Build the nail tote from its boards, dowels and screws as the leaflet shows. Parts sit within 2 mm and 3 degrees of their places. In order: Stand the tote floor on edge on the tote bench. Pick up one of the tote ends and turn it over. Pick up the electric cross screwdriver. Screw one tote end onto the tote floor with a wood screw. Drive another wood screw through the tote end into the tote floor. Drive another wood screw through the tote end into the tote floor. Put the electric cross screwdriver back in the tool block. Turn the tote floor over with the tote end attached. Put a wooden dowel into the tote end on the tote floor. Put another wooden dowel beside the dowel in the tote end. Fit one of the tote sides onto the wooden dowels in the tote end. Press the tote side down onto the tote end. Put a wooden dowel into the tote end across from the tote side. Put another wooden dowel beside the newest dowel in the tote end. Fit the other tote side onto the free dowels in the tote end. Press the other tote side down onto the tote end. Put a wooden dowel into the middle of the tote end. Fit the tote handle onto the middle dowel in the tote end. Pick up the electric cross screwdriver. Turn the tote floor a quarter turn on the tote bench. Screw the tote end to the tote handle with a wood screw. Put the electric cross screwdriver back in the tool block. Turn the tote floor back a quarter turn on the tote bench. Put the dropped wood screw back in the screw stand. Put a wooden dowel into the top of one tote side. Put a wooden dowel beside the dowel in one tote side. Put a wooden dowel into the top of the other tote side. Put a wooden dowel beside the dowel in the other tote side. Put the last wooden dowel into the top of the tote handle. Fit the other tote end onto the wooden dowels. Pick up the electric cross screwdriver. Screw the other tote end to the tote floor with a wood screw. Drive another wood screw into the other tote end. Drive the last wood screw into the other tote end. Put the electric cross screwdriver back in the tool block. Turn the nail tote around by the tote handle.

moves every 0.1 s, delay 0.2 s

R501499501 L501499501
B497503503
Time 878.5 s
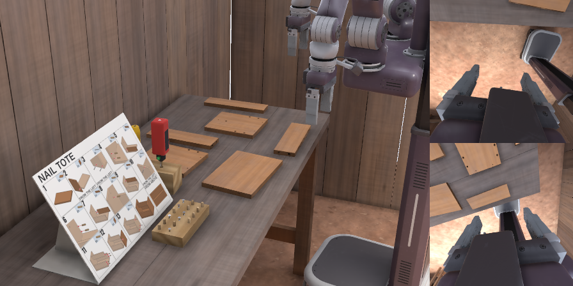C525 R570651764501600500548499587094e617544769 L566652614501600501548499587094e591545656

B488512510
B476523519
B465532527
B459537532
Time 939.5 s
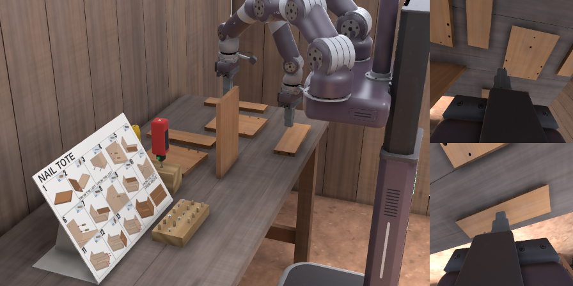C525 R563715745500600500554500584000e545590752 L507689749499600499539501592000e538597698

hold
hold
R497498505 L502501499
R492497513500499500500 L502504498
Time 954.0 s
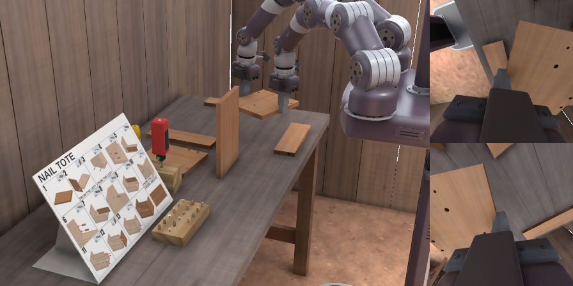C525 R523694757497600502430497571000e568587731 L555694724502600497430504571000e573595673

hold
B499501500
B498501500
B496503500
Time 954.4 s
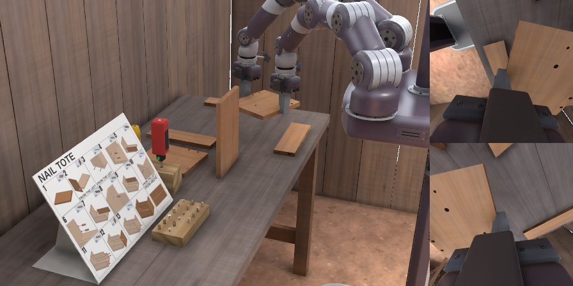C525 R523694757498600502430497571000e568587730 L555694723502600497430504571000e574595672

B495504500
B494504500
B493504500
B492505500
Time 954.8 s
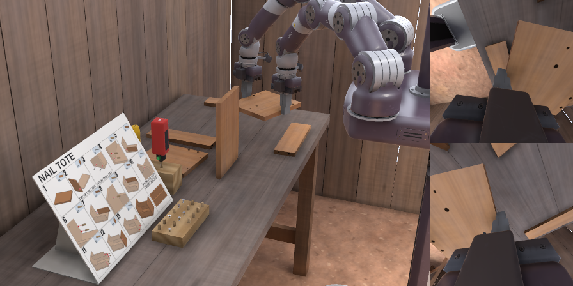C525 R524694754497600502430497571000e569587728 L557694721502600497430504571000e575595670

B491506500
B491506500
B491506501
B492506501
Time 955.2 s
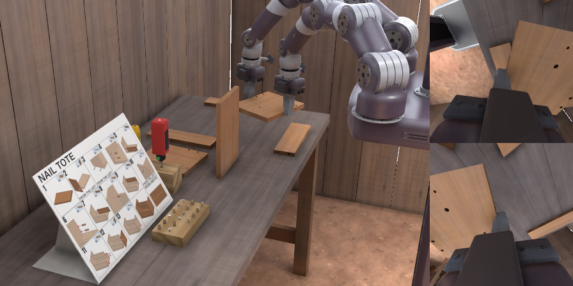C525 R527694751497600502430497571000e572587725 L559694718502600497430504571000e578595667

B492506500
B493505500
B493504500
B494504500
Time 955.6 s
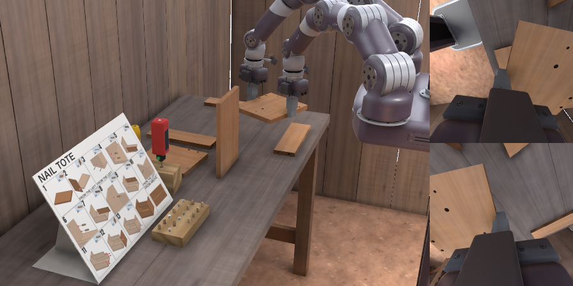C525 R529694748498600502430497571000e574587721 L561694714502600497430504571000e580595663

B495503500
B497502500
hold
hold
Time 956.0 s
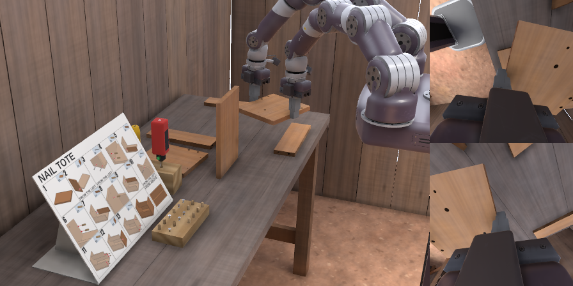C525 R531694746497600502430497571000e576587719 L563694712502600497430504571000e581595661

B499501500
B497502500
B496503500
B495504500
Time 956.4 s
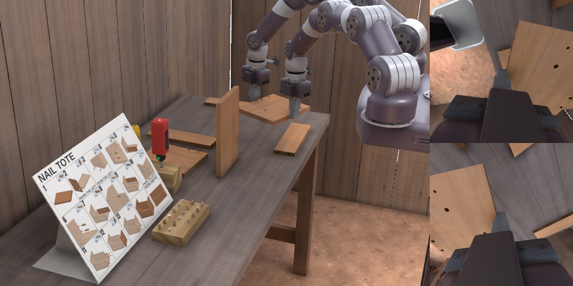C525 R531694745498600502430497571000e576587719 L563695712502600497430504571000e582595661

B494505500
B492505500
B492505500
B491506500
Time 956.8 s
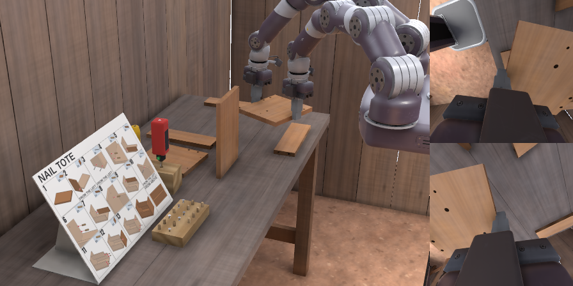C525 R533694742498600502430497571000e578587716 L565694709502600497430504571000e583595658

B491506500
B491506501
B492506501
B492505500
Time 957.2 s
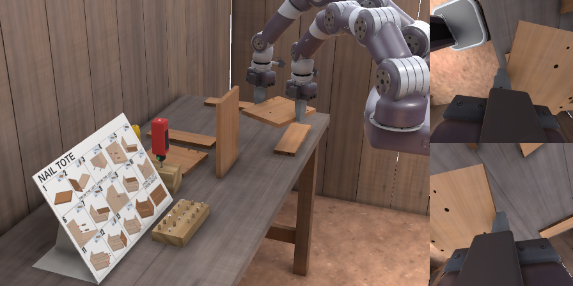C525 R535694739497600502430497571000e580587713 L568694705502600497430504571000e586595655

B493505500
B494504500
B495504500
B496503500
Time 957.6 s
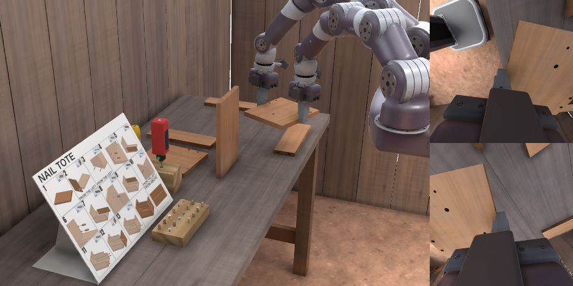C525 R537694736497600502430497571000e582587710 L570694702502600497430504571000e588595652

B497502500
hold
hold
B498501500
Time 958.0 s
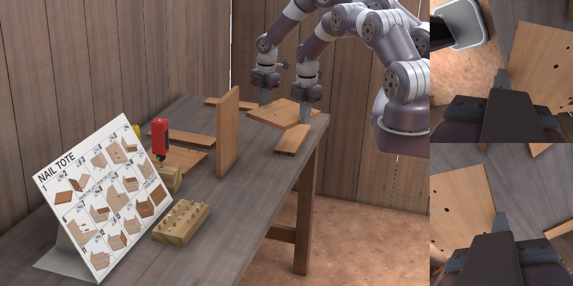C525 R538694734497600502430497571000e583587708 L571694701502600497430504571000e589595650

B497502500
B496503500
B495504500
B493505500
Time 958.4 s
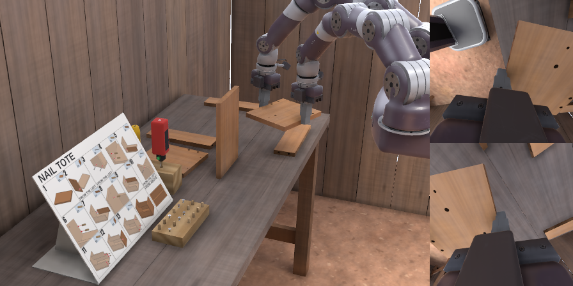C525 R539694734497600502430497571000e584587707 L571694700502600497430504571000e590595649

B492505500
B492505500
B491506500
B491506500
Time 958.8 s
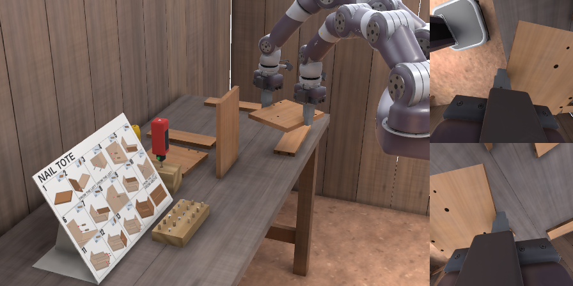C525 R541694730497600502430497571000e586587704 L574694697502600497430504571000e592595646

B491506501
B492506501
B492506500
B493505500
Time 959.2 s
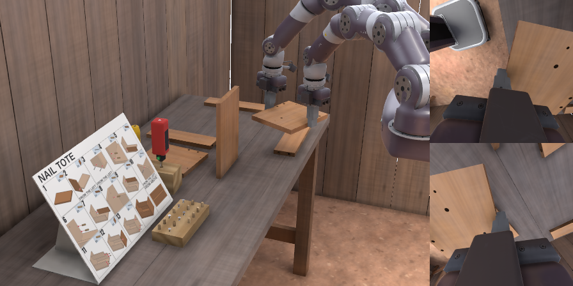C525 R543694727497600502430497571000e588587700 L576694693502600497430504571000e594595642

B494504500
B495503500
B496502500
B498502500
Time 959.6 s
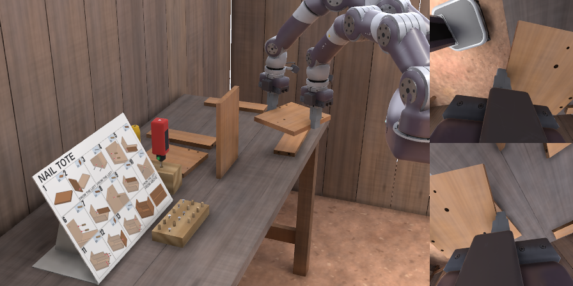C525 R545694724497600502430497571000e590587698 L578694691502600497430504571000e596595640

hold
B499501500
B498501500
R509501492 B497502500
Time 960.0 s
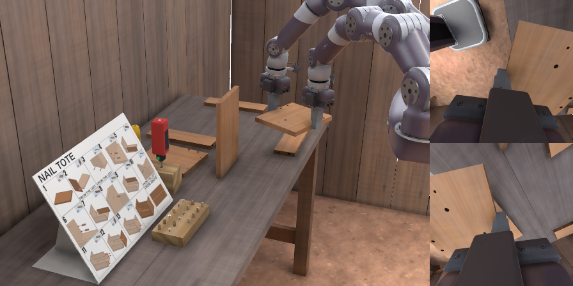C525 R545694723498600502430497571000e591587697 L578694690502600497430504571000e597595639

B495503500
B494504500
B493505500
B492505500
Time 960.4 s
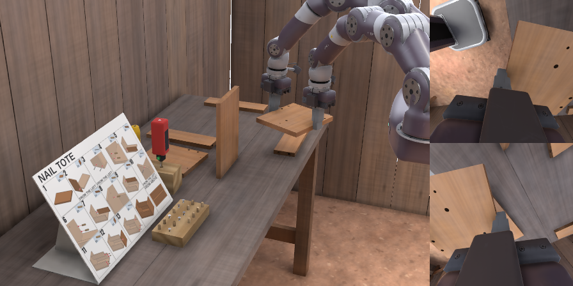C525 R547694722497600502430497571000e592587695 L580694688502600497430504571000e598595637

B492505500
B492506500
B491506500
B491506500
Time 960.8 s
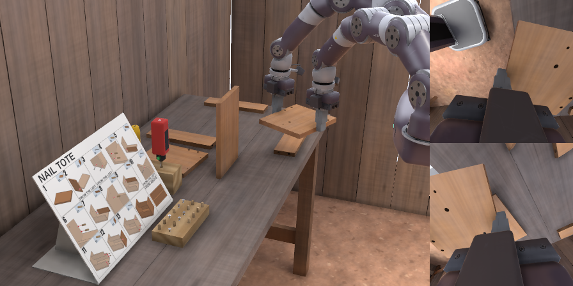C525 R549694718497600502430497571000e594587692 L582694685502600497430504571000e600595634

B492506501
B492505501
B493504500
B494504500
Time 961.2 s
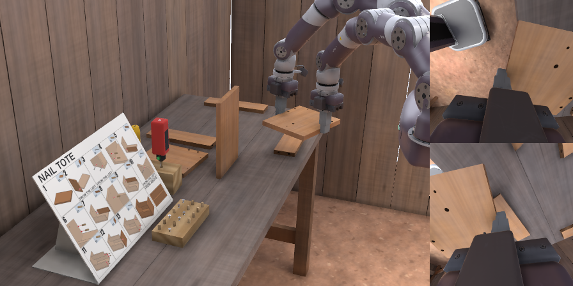C525 R552694714497600502429497571000e597587689 L584694681502600497430504571000e603595631

B495504500
B496503500
hold
hold
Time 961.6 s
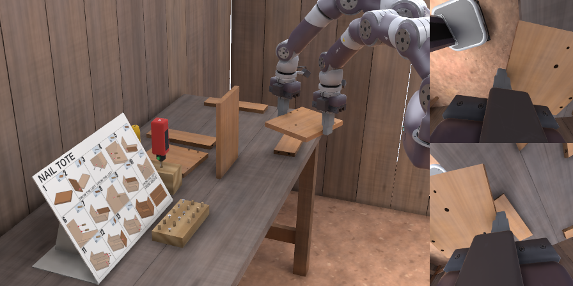C525 R553694712497600502429497571000e598587686 L586694679502600497430504571000e604595628

B498501500
B496502500
L495494506 B494504500
B493505500
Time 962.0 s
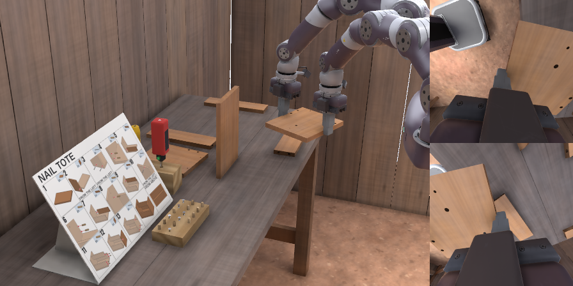C525 R554694712498600501429497571000e599587686 L586695679502600497430504571000e605595628

B493505500
B494505500
B495504500
hold
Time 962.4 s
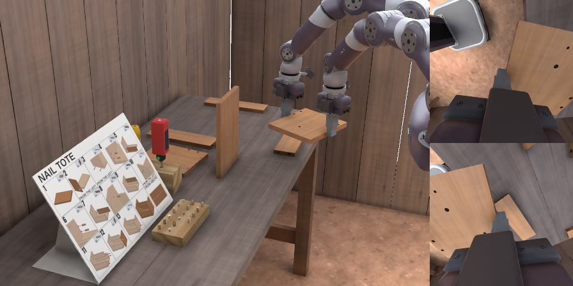C525 R556693709497600502429497571000e601587683 L588694676502600497430504571000e607595625

hold
hold
hold
hold
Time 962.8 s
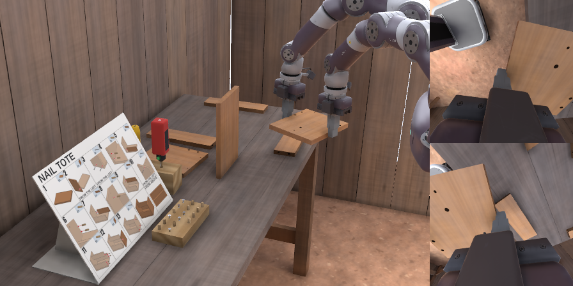C525 R556694708497600502429497571000e601587682 L589694675502600497430504571000e607595624

hold
R509502492
R509506492e499506500 L494499507e499504500
R509513492e500514500 L494506507e499512500
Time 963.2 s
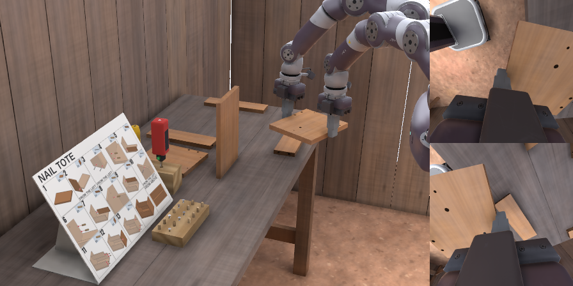C525 R556694708497600502429497571000e601587682 L589694675502600497430504571000e607595624

R508522492e500522500 L494514507e499519500
R508527492e499526501 L494519507e499523500
R509528492e498526501 L494521507e499525501
R509525492e499524501 L494518507e499523500
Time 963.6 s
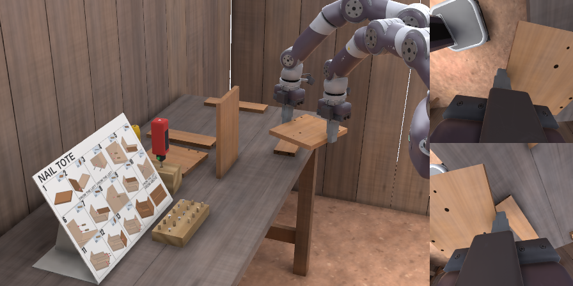C525 R556701708497600502429497571000e601595682 L589702675502600497430504571000e607602624

R509523493e499523500 L494515507e499520500
R509522492e499523500 L494514507e499519500
R508522492e500522500 L494515507e499520500
R508521492e500522500 L494514507e499520500
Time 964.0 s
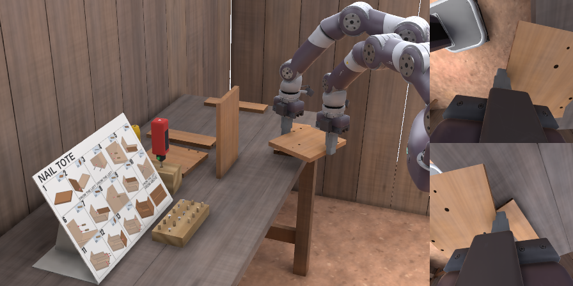C525 R556711708497600502430497571000e601604682 L589712675502600497430504571000e607612625

R508522492e500522500 L494514507e500520499
R509519492e500520500 L494512507e500518499
R509513492e501515499 L494506507e500513499
hold
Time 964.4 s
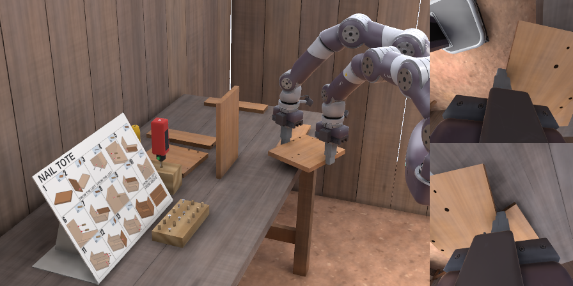C525 R556719708497600502429497571000e601612682 L589720675502600497430504571000e607620624

hold
hold
hold
R508502493 L494494508
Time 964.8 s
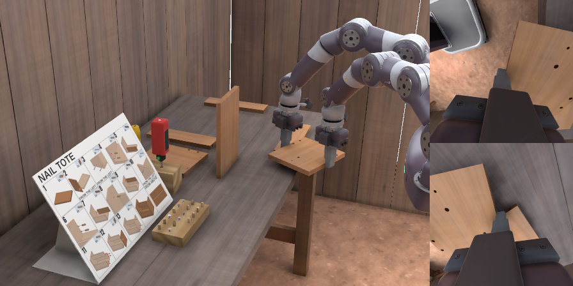C525 R556720708497600502429497571000e601614682 L589721675502600497430504571000e607622624

R506502490 L492494505
R502501483498501497500 L486493498
R494501473 L478493489504501503500
R485501464 L469493480
R480502460497500497500 L464494475
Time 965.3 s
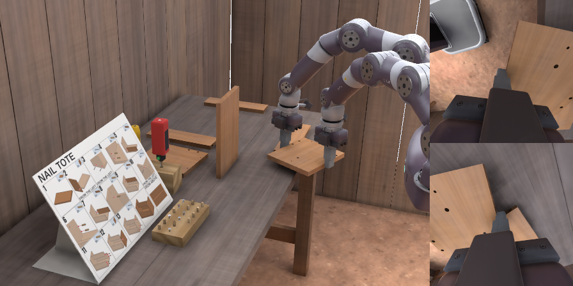C525 R554720706497600502430497571000e600614680 L587721673502600497430504571000e605620622

R480504460 L463496475
R484508465 L468500480
R494512475 L478504491
R502515485 L486507501
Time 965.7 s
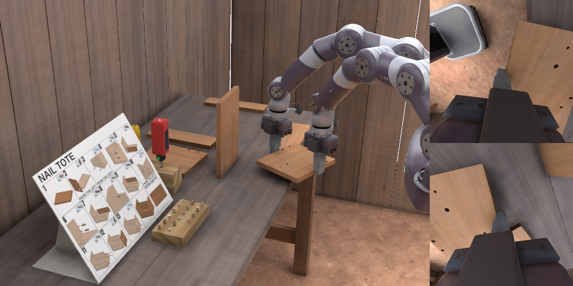C525 R543721693497600502430497572000e594619672 L576721660502600497430503572000e599616616

R507513490 L491505507
R508510492 L493502508
R509509492 L493500508
R509508492 L493500508
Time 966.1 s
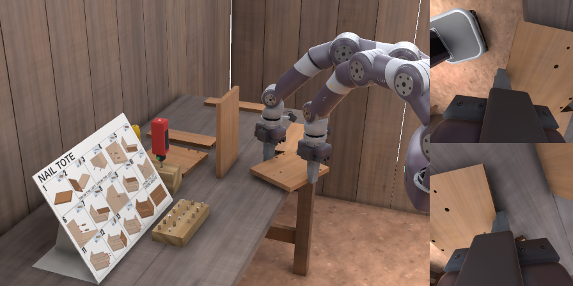C525 R540725690497600502430497572000e593623671 L573726656502600497430504572000e597619616

R509507493 L493499509
R509506493 L493497509
hold
hold
